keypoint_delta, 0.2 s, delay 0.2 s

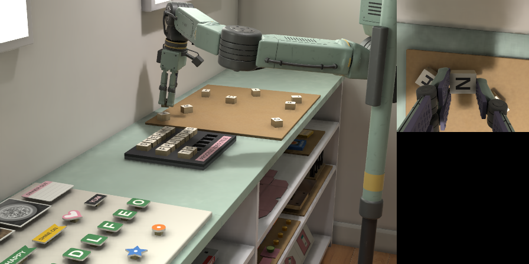R -85 485 1866, -14 99 5, 29 -1 96, 29. Base. Camera 547, 0 30 95, 100 0 0

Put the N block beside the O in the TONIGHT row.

R522485413521500514487501460 B500500500
